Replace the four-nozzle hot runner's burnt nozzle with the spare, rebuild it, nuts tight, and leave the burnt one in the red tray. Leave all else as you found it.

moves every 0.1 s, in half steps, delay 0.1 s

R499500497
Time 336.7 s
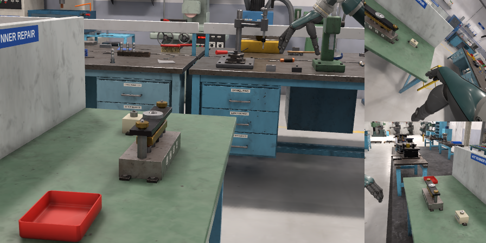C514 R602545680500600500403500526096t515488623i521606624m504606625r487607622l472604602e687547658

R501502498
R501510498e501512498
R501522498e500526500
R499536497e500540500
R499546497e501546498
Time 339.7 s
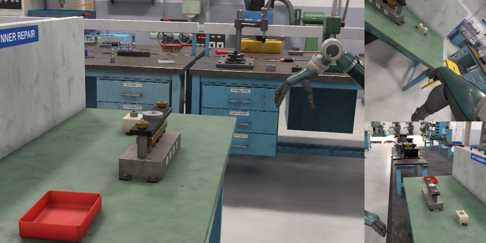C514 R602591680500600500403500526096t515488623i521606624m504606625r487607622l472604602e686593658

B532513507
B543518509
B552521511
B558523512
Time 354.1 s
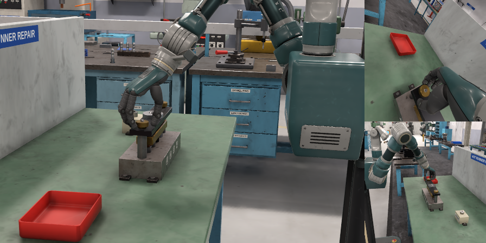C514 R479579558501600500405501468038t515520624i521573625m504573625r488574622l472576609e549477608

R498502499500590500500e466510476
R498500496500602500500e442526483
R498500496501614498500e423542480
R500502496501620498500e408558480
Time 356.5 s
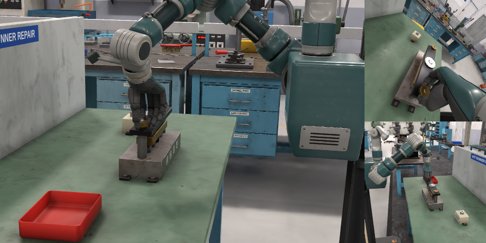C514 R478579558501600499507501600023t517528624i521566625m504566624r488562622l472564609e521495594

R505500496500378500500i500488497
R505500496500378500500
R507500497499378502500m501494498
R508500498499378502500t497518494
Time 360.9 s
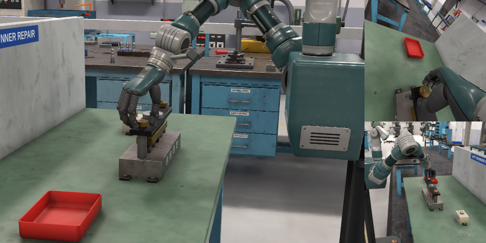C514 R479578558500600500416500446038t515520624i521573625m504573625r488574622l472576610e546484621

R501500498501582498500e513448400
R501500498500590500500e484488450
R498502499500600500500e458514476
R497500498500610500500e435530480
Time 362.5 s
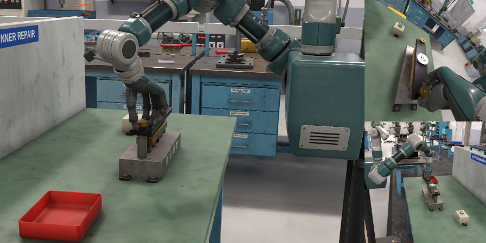C514 R478579559500600501561499580026t515525625i521566626m504566625r488565622l472566610e519496585

R501498498500500500500t502515496i499492498m500496499
R501500498500500500500t501514496m500496498
Rm500494498r500499500
Rt501513497i500491498l500499500
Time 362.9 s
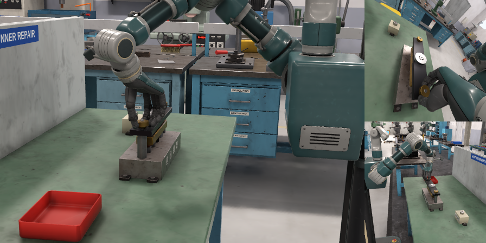C514 R478578559500600500561500579023t515528624i521566625m504566625r488561622l473563610e519496585

R504500498500486500500
R504500498500444500500i500492498e492510535
R502500497500404500500
R502500497497384501500t499516496i499491498
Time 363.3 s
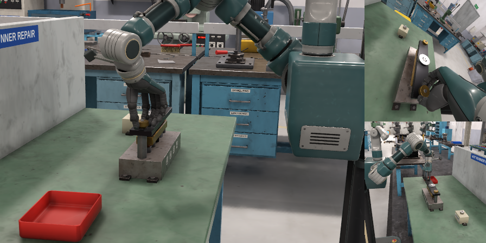C514 R478579559501600500532500595023t517527624i521565625m504565625r488560622l472562610e519497590

R505498496499380502500t500518494i499490497m500494498e522484554
R505500496500378500500t500520494i499489497e515502581
R505500496500378500500
R506500499499380502500t499519494m501493498
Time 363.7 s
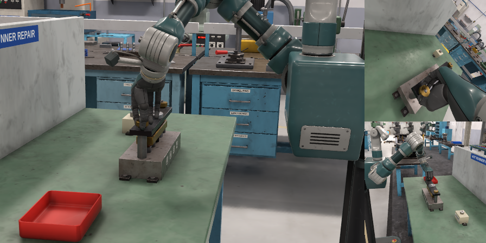C514 R478578558501600500451500587022t517528624i521565626m503566625r488560622l472562610e523495604

R506500499497380501500
R506500499498380499500e538526616
R506500499498380499500
R507500500499382502500e543550615
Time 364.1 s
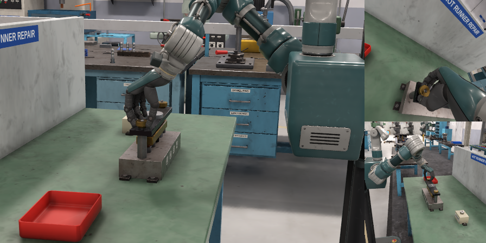C514 R478578558501600500403501523022t517528624i521566626m504566625r488560622l472562610e530500625

R507500500497386501500
R506500499497398501500t498518494i500488496
R503500499497408501500e526556564
R503498499497414501500
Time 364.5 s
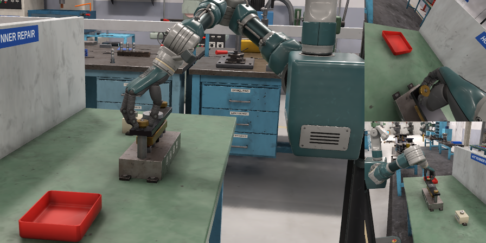C514 R479578558500600501412501453022t515529624i522566625m504567626r488560622l472562610e536511642

R502498501497418501500e506548535
R500498500497420501500
R500498500499418502500
R500498500498412499500
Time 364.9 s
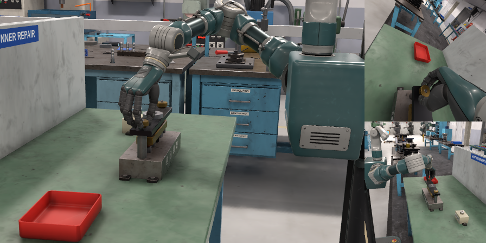C514 R479578558500600501451500413022t514528624i522565625m504567626r488560622l472562610e535522647

R500498500498406499500e457562489
R500498500500398500500
R498498499500388500500
R498500499500380500500e426540434
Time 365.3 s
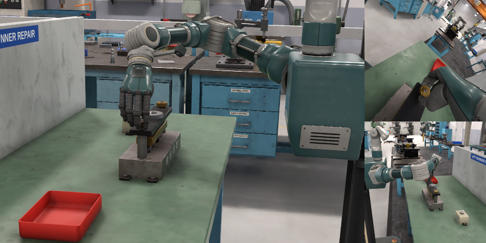C514 R479578559500600500518500402022t514528624i522565625m504567626r488560622l472562610e525533643

R498500499500378500500
R499498497500378500500t501518495m500491497e430512409
R499500497501380498500
R500500496502380501500e446498405
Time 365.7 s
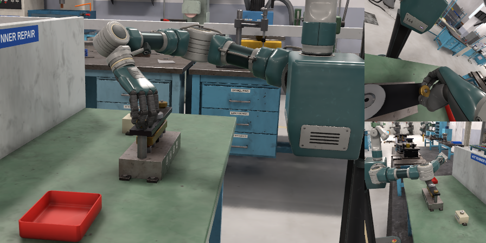C514 R479578559500600499585500447022t515528624i522565625m504566626r488560622l472562610e512537626

R500500496502382501500t501516495i499491497m501493497e462470410
R500498496503412499500t500507498i499496499m500497499e480454431
R502498497503454499500t499500500i500501500m500501500
R501500498t498499500i500501500m500502500r500501500l500501500e498486485
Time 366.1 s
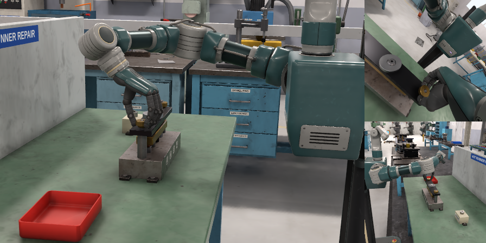C514 R478578559500600499600500504024t517527624i522566625m504566625r488560622l472562610e507531614

R501500498502500501500t498499500i500502500m500503500r500503500l500503500
R502500497503536499500t498499500i500502500m500503500r500504500l500504500
R504500498501582498500t499496500i500504500m500505500r500506500l500506500e522500552
R504500500500612500500t499494500i500506500m500505500r500511500l500510500
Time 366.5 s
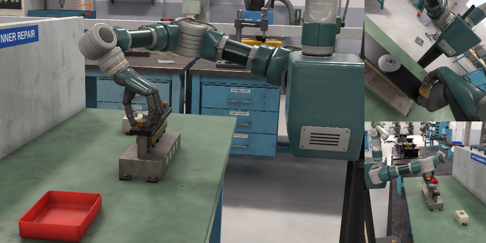C514 R478578559501600500598499481030t515524624i522569625m504570625r488565622l472566610e509530617

R503498502500620500500i500504500l500510500e551490589
R504498498501622498500t500498500i499502500
R502498497501624498500e569480586
R503498495500622500500
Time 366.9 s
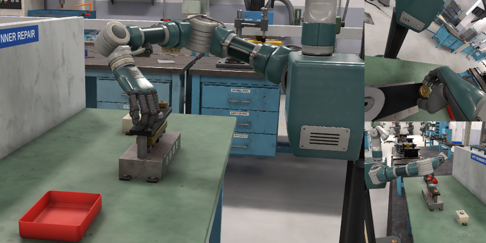C514 R479578559501600501552500414038t515520624i521573625m504573625r488574622l472576610e520528635

R504496498500622500500e579456566
R502498497500616500500
R502498497500610500500e568420519
R502500494499602502500
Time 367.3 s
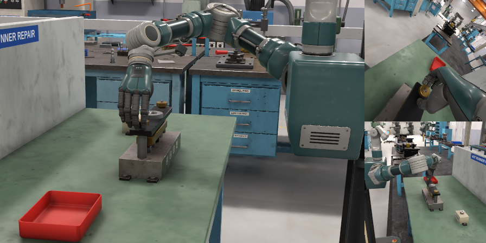C514 R479578559501600501474501403038t515520624i521573625m504574625r488574622l472576610e534517644

R502496494499592502500
R503498492500582500500e547374426
R503498495500574500500e545364391
R502498497502568501500
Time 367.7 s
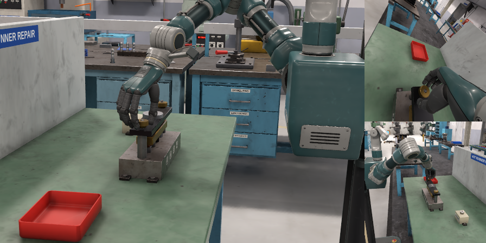C514 R479578558501600500425500434038t515520624i521573625m504574625r488574622l472576610e544492630

R503498499501562498500e535404373
R501500498501558498500e522442401
R501502498501562498500e508472434
R498500499500576500500e493488455
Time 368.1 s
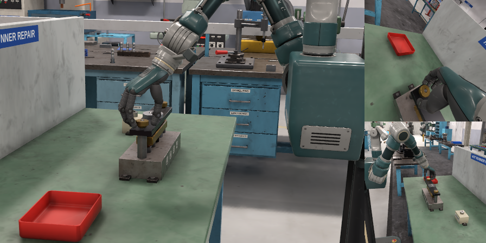C514 R479578558501600500405501470038t515520624i521573625m504574625r488574622l472576610e549478609

R499500497500588500500e472504473
R499500494500602500500e449520480
R498500496501612498500e428536479
R499502497501620498500e412552478
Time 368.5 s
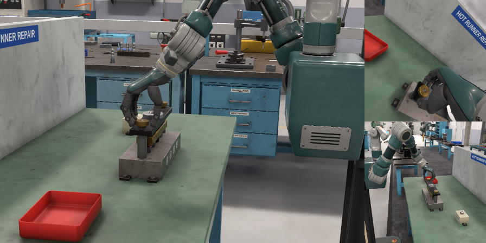C514 R478578558500600500407500536038t515520624i521573625m504574625r488574622l472576610e541481604

R499502497501620498500e403568481
R502502497501622498500e400584487
R503502499501622498500e410582481
R502502501502622497500
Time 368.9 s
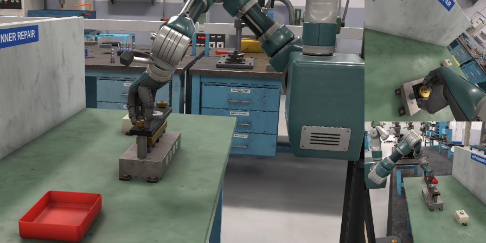C514 R478578558499600500464500593038t515520624i521573625m504574625r488574622l472576610e522495601

R503500499499622497500t500502500i500499500m500498500r500498500e463530446
R502500497501614498500t500506500i500494500m500493500r500494500l500495500
R503500499500602500500i500490500m500493500l500490500e487508456
R502502501501586498500t500505500i500495500m500494500r500494500l500490500e508482439
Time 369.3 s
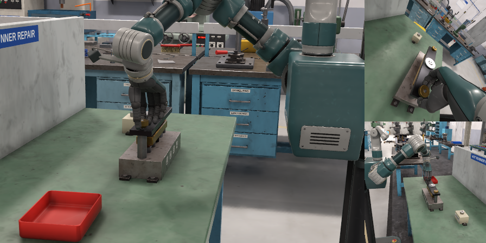C514 R478578559501600500540499591028t515525624i521568626m504568626r488569622l472571610e517500592

R500498500500554500500t500504500i500501500m500495500r500494500l500495500e518474445
Rt501506498i500498499m500499499r500494500l500496500
Rt502513496i500492498m501497498
Rt502514496i500491498m501496498
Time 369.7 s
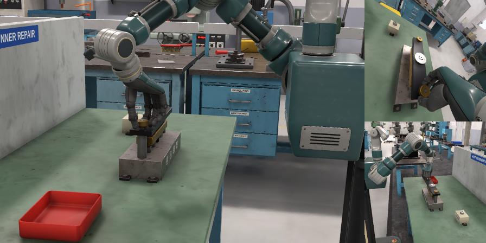C514 R478578559501600500561499579025t515526624i521567625m504566625r488562622l472564610e519496585

hold
Rt502515496i499491498m500495498r500499500l500499500
Rt502516496
R503498499500472500500t502517495i499490497m500494498r500499500e494506520
R503498499500426500500t502518495e495510546
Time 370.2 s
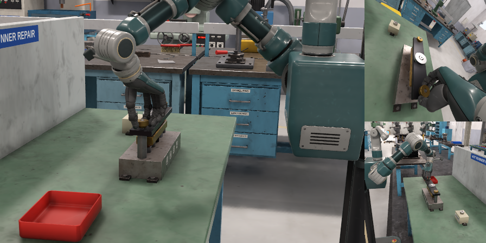C514 R478578559501600500556499583024t515527624i521566625m504566625r488561622l472563610e519496586

R501498498499392502500i500489497
R501498498499382502500
R504498498499380502500t501521494i500488497e520488562
R501498498500380500500e517502586
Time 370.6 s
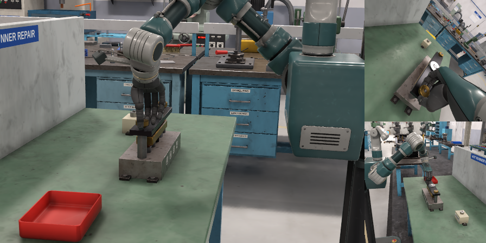C514 R478578558501600500482500598023t516527624i521566625m504565625r488561622l472563610e521495597

R503498499499380502500t501520494
R503498499499380502500
R504498498497380501500e539516607
R504500498498380499500
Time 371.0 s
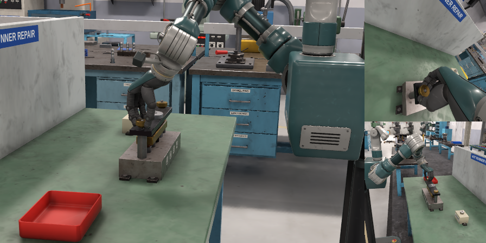C514 R478578558501600500415500553023t516527624i521566626m504565625r488561622l472563610e527497617

R504498498499382502500e543544615
R504498498499384502500
R504498498497392501500e540558594
R504498498497402501500
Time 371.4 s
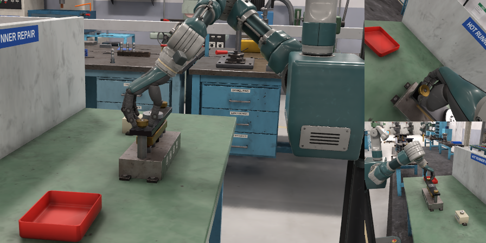C514 R478578558500600501403501477023t516528624i521567626m504566625r488561622l472563610e535507637

R504498498497410501500t500519494i499486496m501493498
R503498499497416501500e509550541
R503498499498420499500
R501498498498420499500
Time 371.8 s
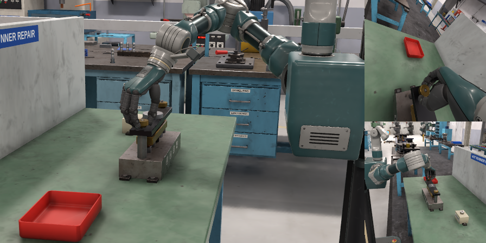C514 R479578559500600501432500426023t515528624i521567626m504566626r488561622l472563610e537516646

R501498498498416499500e474568512
R501498498498410499500t501514496i500488497m500494498
R501498498500402500500i500489497
R501498498500392500500t501512497i500490497e440554464
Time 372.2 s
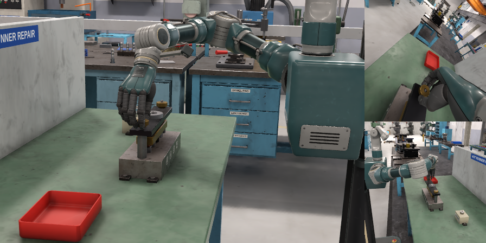C514 R479578559501600500487500401023t515528624i521567626m503566626r488561622l472563610e530530646

R503498499499384502500m501495498
R501498498499380502500e429528429
R501500498499380502500
R501500498502380501500e436510410
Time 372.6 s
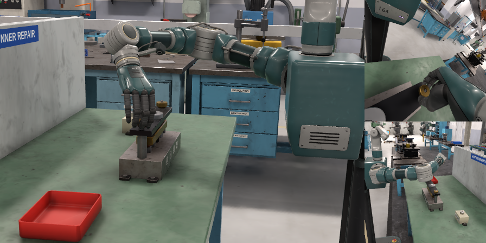C514 R478578559500600499563499422024t515527624i521566626m504565625r488561622l472563610e516536633

R502500501502378501500t500515496i499490497
R500500500502378501500t501518495i499489497m500495498e454488407
R501500498502392501500t501512497i500493498m500496499e471458418
R503498499502432501500t500503500i500498500m500499500e488454448
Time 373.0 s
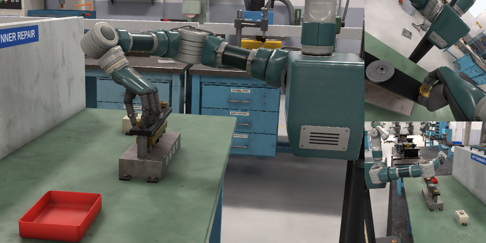C514 R478578559501600499600499492023t516527624i521566625m504565625r488561622l472563610e507534616

R502498501502470501500t500499500i500501500m500501500r500501500l500501500
R502500501502492501500t499499500i500501500m500502500r500502500l500502500
R502500501502512501500t499499500i500502500m500503500r500503500l500503500e503488502
R503500499502554501500t500498500i500503500m500503500r500503500l500503500e515484528
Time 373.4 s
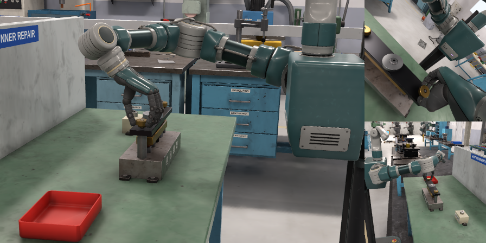C514 R478578559500600500600500503028t515525625i521568626m504567626r488563622l472565610e507530614

R503500499502596501500t500494500i500506500m500506500r500509500l500508500
R503500499501618498500t500495500i500504500r500511500l501510500
R503498499498622499500t500497500r500508500l500509499e551500591
R504498498500622500500l500504499
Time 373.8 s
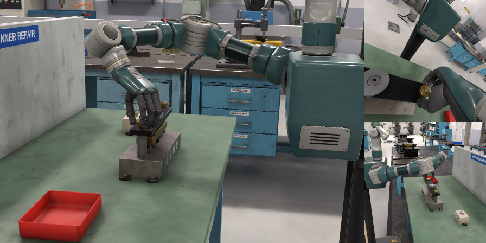C514 R478578559500600500577500437038t515520625i521573626m504573626r488573622l472575610e515529628

R505498496500624500500t500501500e572478585
R503498495500624500500
R502498497500620500500e578450556
R503498495499614502500
